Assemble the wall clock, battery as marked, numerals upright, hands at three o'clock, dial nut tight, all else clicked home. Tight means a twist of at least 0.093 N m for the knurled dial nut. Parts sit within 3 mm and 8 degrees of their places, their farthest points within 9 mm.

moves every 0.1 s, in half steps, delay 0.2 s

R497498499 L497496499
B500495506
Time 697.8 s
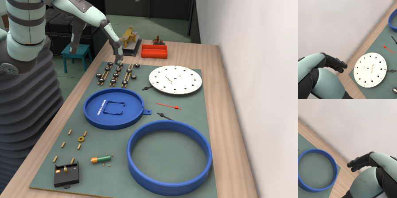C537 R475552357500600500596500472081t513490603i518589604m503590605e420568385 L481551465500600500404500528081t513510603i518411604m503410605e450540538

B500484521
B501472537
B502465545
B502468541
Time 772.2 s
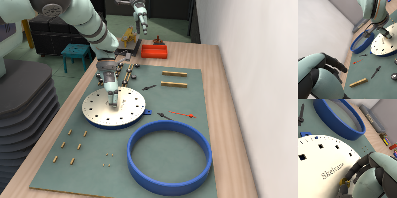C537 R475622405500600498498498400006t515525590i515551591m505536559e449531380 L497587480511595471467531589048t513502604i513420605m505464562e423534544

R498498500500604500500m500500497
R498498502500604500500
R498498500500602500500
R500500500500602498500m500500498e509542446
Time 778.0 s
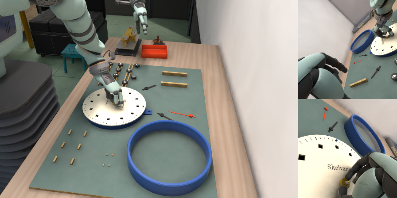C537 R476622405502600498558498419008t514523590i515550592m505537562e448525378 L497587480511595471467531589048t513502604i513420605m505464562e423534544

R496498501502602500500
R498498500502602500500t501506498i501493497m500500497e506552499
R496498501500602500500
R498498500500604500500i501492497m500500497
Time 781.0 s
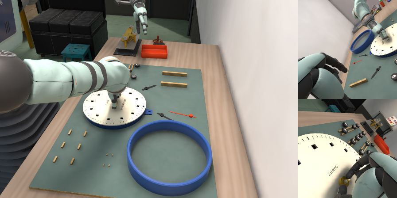C537 R476622406500600500486500599011t516522590i515554592m505538553e445551327 L497587480511595471467531589048t513502604i513420605m505464562e423534544

R494496501502396500500t499499500i500503499m500499506
R496498499500396500500m500500505
R496498499500396498500i500499500m500501504
R496496499498396498500i500499500m500500503
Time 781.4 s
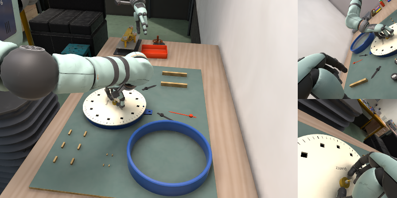C537 R476622406498600502420497560016t514520590i514560591m505536559e451552345 L497587480511595471467531589048t513502604i513420605m505464562e423534544

R496496499498396498500
R495496497497396496500
R495498495497394496500
R497498494498394498500
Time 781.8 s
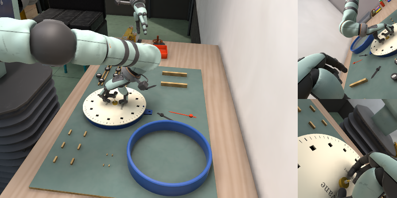C537 R475622407498600501401498487016t514520590i514559591m505536562e452548366 L497587481511595471467531589048t513502604i513420605m505464562e423534544

R497496494498394498500
R499496494497396496500
R499496494497396496500
R499496494500396498500
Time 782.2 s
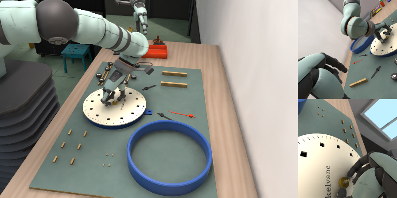C537 R475622406499600499440499420016t514520590i514559591m505536562e451540378 L497587480511595471467531589048t513502604i513420605m505464562e423534544

R499496494500398500500
R499498496500398498500
R499498496500398498500
R499496496500398500500
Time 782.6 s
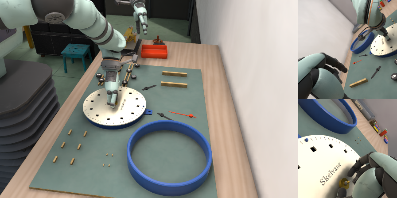C537 R476622405501600499515499401016t514520590i514559591m505536562e449530379 L497587480511595471467531589048t513502604i513420605m505464562e423534544

R498496498500426500500
R496496499500468500500
hold
hold
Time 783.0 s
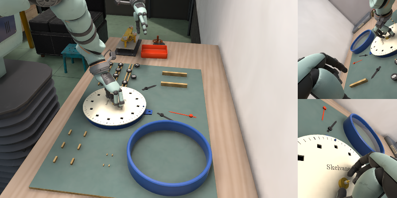C537 R475622405501600499564498423016t514520590i514559591m505536562e448523376 L497587480511595471467531589048t513502604i513420605m505464562e423534544

hold
R498498500
R498502500t500505500i500495500
R500504500
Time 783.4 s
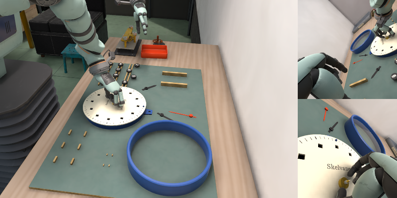C537 R476622405501600499564498423016t514520590i514559591m505536562e448523376 L497587480511595471467531589048t513502604i513420605m505464562e423534544

R500502500
R498500498500498500500i500495500
hold
Rt500502500i500496500
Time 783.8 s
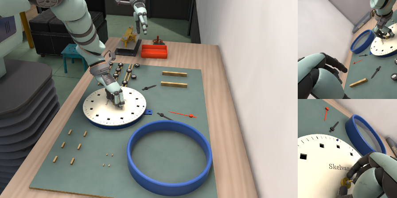C537 R476623406501600499564498423009t514524590i515554591m505536562e448524377 L497587480511595471467531589048t513502604i513420605m505464562e423534544

Rt500501499i500498499
Rt501508496i502492496m500500498
Rt502514493i503486492m500500497
R498498498500508500500
R498498498500540500500t502514493m500500497
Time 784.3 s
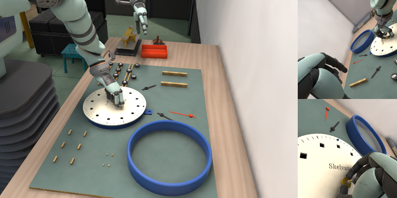C537 R476623405501600499564498424006t514525589i515551590m506536560e448524377 L497587480511595471467531589048t513502604i513420605m505464562e423534544

R498498498500572500500t501510496i502490495m500500497
R498498500500588500500t501507497i502493496
R496498501500590498500t501509496i502491495m500500497
R496498501500590498500t502510495i502490494
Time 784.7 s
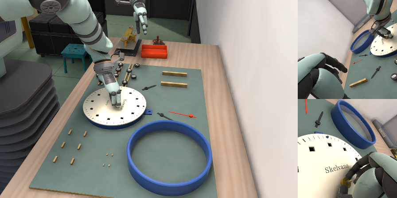C537 R476623406500600498523498403006t514526590i516551591m506536557e449529380 L497587480511595471467531589048t513502604i513420605m505464562e423534544

R498498500500592500500t502512494i502488493m500500498
R498498500502592500500t502514493i501487492m500500498
R498498500502590500500i500486491m500501498
R500498498500590500500t504517491i496485491
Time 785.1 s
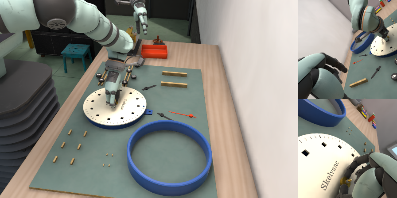C537 R475623406500600498456498410004t513526590i523550591m506536554e450538380 L497587480511595471467531589048t513502604i513420605m505464562e423534544

R498498498500584500500i497484490
R496498501500552500500
hold
hold
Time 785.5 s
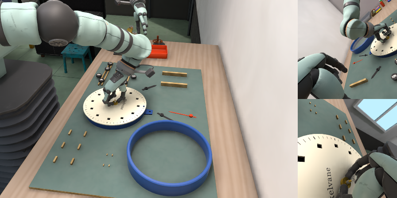C537 R476623406499600499414498449006t515526590i516551591m506537553e451544376 L497587480511595471467531589048t513502604i513420605m505464562e423534544

hold
R498498498t502514493i501487492
Rt501505498i500495498
R498496498t500499500i499500500
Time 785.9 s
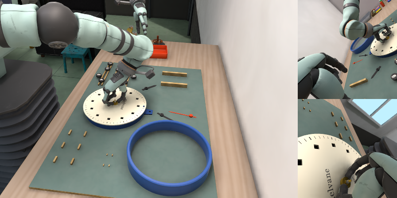C537 R476623406498600499414498449006t515526590i517551591m506537553e451545376 L497587480511595471467531589048t513502604i513420605m505464562e423534544

Rt500498500i499501500
R498494498t500497500i500502500
Rt500497500i500503500
R496494499t500494500i500507499m500500501
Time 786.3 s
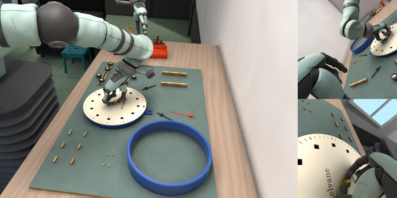C537 R476622406499600499414498449008t515524590i516553592m506537553e451544376 L497587480511595471467531589048t513502604i513420605m505464562e423534544

Rt499496500i498506499m500499505
Ri498504500m500499506
Rm500499506
Rm500500505
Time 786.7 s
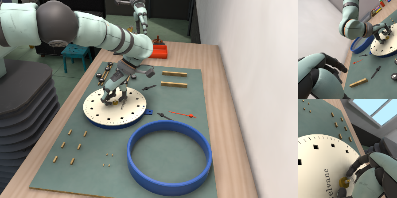C537 R476622407499600499414498449016t514519590i515559591m506536557e451544376 L497587480511595471467531589048t513502604i513420605m505464562e423534544

Rt500501500
hold
hold
R498500498t501505500i500495500m500500501
R498504498
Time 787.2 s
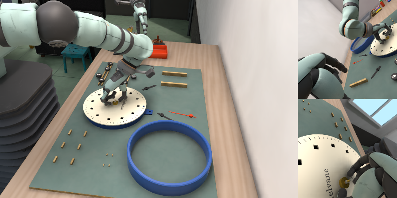C537 R476622406499600499414498449015t514520590i514559592m506536562e451544376 L497587480511595471467531589048t513502604i513420605m505464562e423534544

Ri501495500
Ri500495500
Ri500495500
Rt500502500
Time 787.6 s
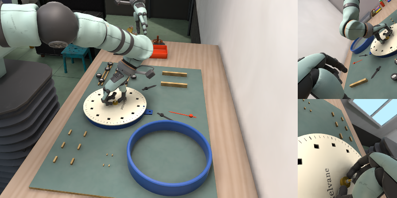C537 R476623406499600499414498449008t515524590i515554591m506536562e451545376 L497587480511595471467531589048t513502604i513420605m505464562e423534544

Rt500500501i500500501
Rt500505498i501495497m500500499
Rt501511494i502488493m500500497
R498500498502508500500t502516491i504484490
R498498498502540500500m500500497
R498498500500572500500t502517492i504483491m500500497e506530455
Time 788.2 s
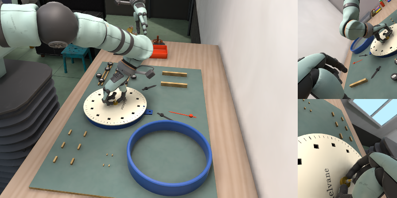C537 R476623406499600499414498450005t515526590i515551591m506536561e451545375 L497587480511595471467531589048t513502604i513420605m505464562e423534544

R498498500500588500500
R498498498500586500500i504483490m500500497
R498498498500554500500t501517491
hold
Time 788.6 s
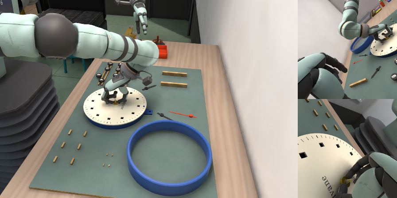C537 R476623407499600500400499501005t515526590i515551591m506536557e453550362 L497587480511595471467531589048t513502604i513420605m505464562e423534544

Rm500500498
R498500498502500500500
hold
Rm500501498
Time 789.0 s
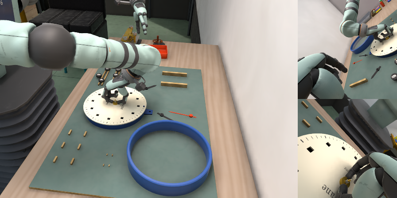C537 R476623407499600500401499516005t515526590i515551591m506536555e453550360 L497587481511595471467531589048t513502604i513420605m505464562e423534544

Rt501513493i503487492m500501499
R498498498t500505498i501495498m499500500
Rt500499500i500501500m500499501
R498496498t500498500
Rt500497500i500502500
R496496499t500497500i500502500
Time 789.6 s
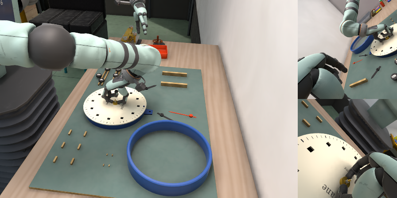C537 R476623407499600501401499516007t515525590i515552592m505536554e453550360 L497587480511595471467531589048t513502604i513420605m505464562e423534544

R496494499t499495501i499507500m500500502
Rt499497500m500500505
Rm500500505
Ri500501500m500500505
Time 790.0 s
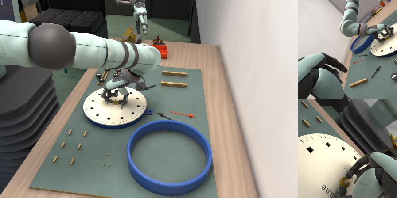C537 R476622407499600501401499516014t514520591i514558592m506536556e453550359 L497587480511595471467531589048t513502604i513420605m505464562e423534544

Rm500500504
hold
hold
R498500498t501505500i501495500m500501501
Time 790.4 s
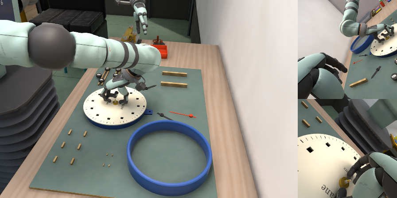C537 R476622407499600501401499516014t514520590i514559592m506536562e453550359 L497587480511595471467531589048t513502604i513420605m505464562e423534544

R498502498500500502500
Ri500495500
Ri500495500
Ri500495500
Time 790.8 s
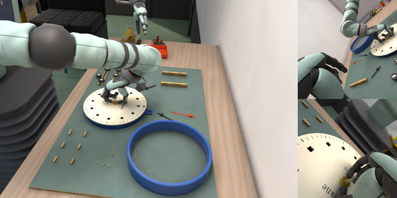C537 R476623407498600501401498516009t515524590i515554592m506537562e453550360 L497587480511595471467531589048t513502604i513420605m505464562e423534544

Rt499496500i500495500
Rt500501499i501497499
Rt501509496i502492495m500500498
Rt502516493i503486491m500500497
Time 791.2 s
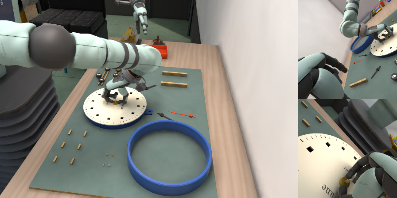C537 R476623407498600501401498516008t514523590i515551592m506537563e453550360 L497587480511595471467531589048t513502604i513420605m505464562e423534544

R498498498500506500500t502516492i503485490
R498498498500538498500t502517492i503483490m500500497
R498498498500574498500m500500497
R499500496500590500500
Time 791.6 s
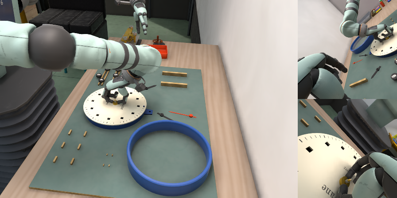C537 R476623407499600500404499528006t515526590i515551591m506537559e452551356 L497587481511595471467531589048t513502604i513420605m505464562e423534544

R499500496502586502500t502517491m500500497
R498500498502554502500
R498498498
Ri503483489m500500498
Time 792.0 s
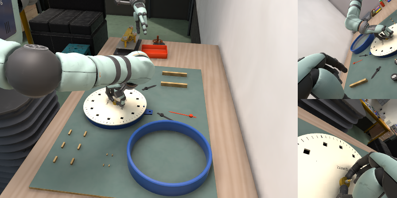C537 R476623407499600501434498575006t513526590i515550592m506537556e450554340 L497587480511595471467531589048t513502604i513420605m505464562e423534544

hold
Rt502513493i502487492
Rt500505498i500495498m500500501
Rt499499500i499500500
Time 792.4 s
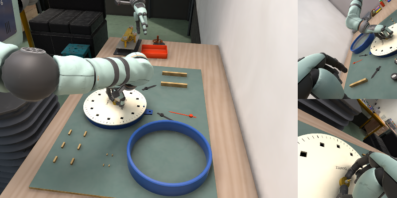C537 R476623407498600502435498576005t514526590i517550592m506537554e449554339 L497587481511595471467531589048t513502604i513420605m505464562e423534544

Rt499498500i498502500
R498496498t499497500i499503500
Ri499503500
R498494498t500494501i499507500m500500501
